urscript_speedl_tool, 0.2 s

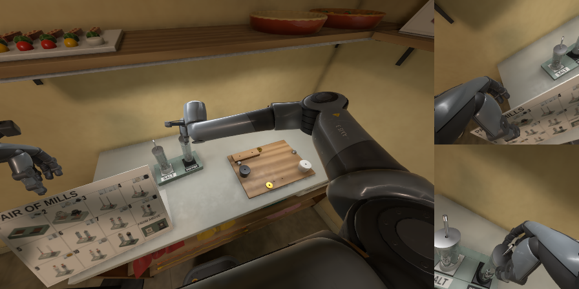R -149 469 481, -16 98 -7, -29 2 96, 27, tips 16 16 123, 26 74 125, 6 45 63, -14 43 56. L -448 343 190, 18 94 -30, 50 -35 -79, 59, tips 17 -9 124, 27 -85 125, 6 -85 125, -16 -85 121. Base. Head -16 47. Camera 680, 0 73 68, 100 0 0

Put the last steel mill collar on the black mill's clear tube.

speedl(in_tool([-0.002, 0.002, 0.024, 0.00, 0.00, 0.00]), a=5) # right
rq_move(224) # right
set_thumb([0.000, 0.000, 0.000]) # right
set_index([0.000, 0.000, 0.000]) # right
set_middle([0.000, 0.000, 0.000]) # right
set_ring([0.000, 0.000, 0.000]) # right
speedl(in_tool([0.000, 0.000, 0.000, 0.00, 0.00, 0.00]), a=5) # left
rq_move(96) # left
set_thumb([0.000, 0.000, 0.000]) # left
set_index([0.000, 0.000, 0.000]) # left
set_middle([0.000, 0.000, 0.000]) # left
set_ring([0.000, 0.000, 0.000]) # left
set_base([0.000, 0.000, 0.00])
set_head([0.00, 0.00])
